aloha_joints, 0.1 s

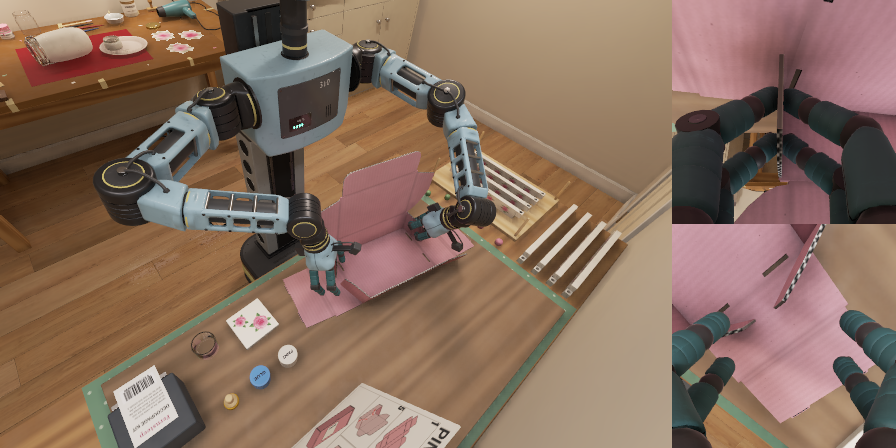R joints 95 65 -102 119 -93 66 -76, 452 -196 98, 18 23 -96, 65 -75 -6, 71, tips 18 -43 130, 19 44 130, -19 45 131, -19 -45 131. L joints 91 11 -116 53 -54 97 -55, 468 111 54, -55 2 -83, -2 -100 -1, 0, tips 18 4 130, 19 -8 131, -19 -8 130, -19 4 129. Torso joints 616. Base. Camera 741 -487 782, -45 45 -77, 65 76 6
[1.583, 0.200, -2.028, 0.920, -0.937, 1.699, -0.961, 0.00, 0.018, 0.004, 0.130, 0.019, -0.008, 0.131, -0.019, -0.008, 0.130, -0.019, 0.004, 0.129, 1.659, 1.135, -1.781, 2.080, -1.617, 1.145, -1.330, 0.64, 0.018, -0.043, 0.130, 0.019, 0.044, 0.130, -0.019, 0.045, 0.131, -0.019, -0.045, 0.131, 0.616, 0.000, 0.000, 0.000]

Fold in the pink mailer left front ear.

[1.581, 0.205, -2.031, 0.934, -0.943, 1.681, -0.954, 0.00, 0.018, -0.022, 0.111, 0.019, 0.031, 0.098, -0.019, 0.029, 0.103, -0.019, -0.031, 0.098, 1.593, 1.224, -1.779, 2.067, -1.532, 1.063, -1.815, 0.62, 0.018, -0.043, 0.129, 0.019, 0.043, 0.129, -0.019, 0.043, 0.130, -0.019, -0.043, 0.130, 0.616, 0.000, 0.000, 0.000]
